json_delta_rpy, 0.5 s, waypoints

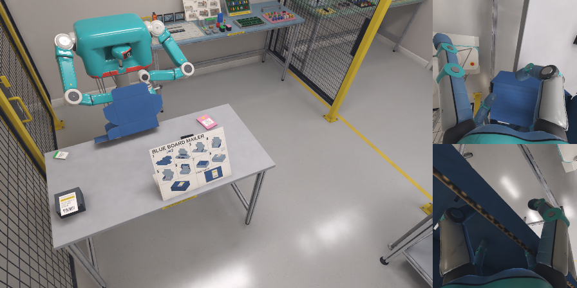R 336 -50 854, 50 1 -87, -5 100 -3, 101, tips 0 -56 123, 56 0 123, 0 58 123, -54 0 124. L 290 131 943, 30 10 -95, 58 77 26, 47, tips 0 30 111, 95 0 110, 0 -30 111, -97 0 107. Base. Camera 1775 -199 2185, -59 33 -74, 44 90 5

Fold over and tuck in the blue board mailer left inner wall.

{"right": {"position": {"x": 3.9, "y": -4.2, "z": -10.8}, "rotation": {"roll": -0.9, "pitch": 1.0, "yaw": -0.2}, "grip": 0.68, "thumb": {"thumb_x": 0.0, "thumb_y": 2.6, "thumb_z": 0.5}, "index": {"index_x": -0.1, "index_y": 0.0, "index_z": 0.9}, "middle": {"middle_x": 0.0, "middle_y": -4.9, "middle_z": 0.9}, "ring": {"ring_x": -6.9, "ring_y": 0.0, "ring_z": -1.0}}, "left": {"position": {"x": 20.2, "y": -8.5, "z": -21.9}, "rotation": {"roll": 4.5, "pitch": 6.0, "yaw": 10.7}, "index": {"index_x": 1.8, "index_y": 0.0, "index_z": -1.8}, "middle": {"middle_x": 0.0, "middle_y": -0.3, "middle_z": 0.7}, "ring": {"ring_x": -6.0, "ring_y": 0.0, "ring_z": -8.0}}}
